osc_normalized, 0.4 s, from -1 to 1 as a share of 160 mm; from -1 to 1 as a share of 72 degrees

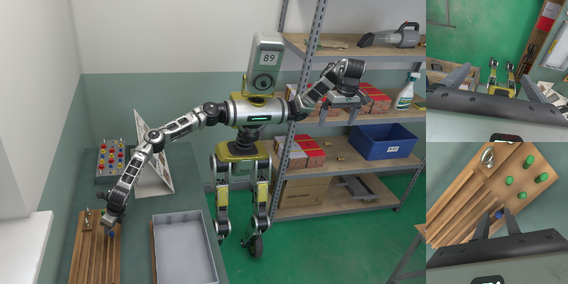R 380 -690 65, -16 -26 -95, -86 51 0, 32. L 437 160 546, 0 0 -100, 0 -100 0, 110. Base. Camera 1326 -538 1109, -80 21 -56, 21 97 7

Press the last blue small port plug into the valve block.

[0.005, -0.002, -0.012, 0.000, 0.000, 0.000, 0.42, 0.000, 0.000, 0.000, 0.000, 0.000, 0.000, -1.00, 0.000, 0.000, 0.000]
